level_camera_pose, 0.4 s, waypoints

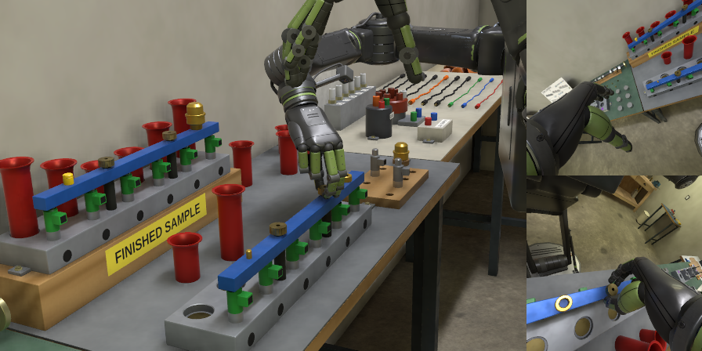R 89 389 1141, 1 100 0, 37 0 -93, 28, tips 15 26 125, 24 68 126, 7 68 126, -10 40 66, -22 39 59. L 88 124 716, 0 100 0, 97 0 -24, 96, tips 15 12 123, 21 -106 124, 4 -106 125, -13 -107 122, -28 -104 102. Base. Camera 519, -1 30 95, 100 4 0
R522597535501600500537500407028t500500500i500500500m500500500r500500500l500500500 L522531429500600500597500476096t500500500i500500500m500500500r500500500l500500500 B500500500

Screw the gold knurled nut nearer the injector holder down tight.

R522597535501600500583499444005t499503499i500495499m500496499
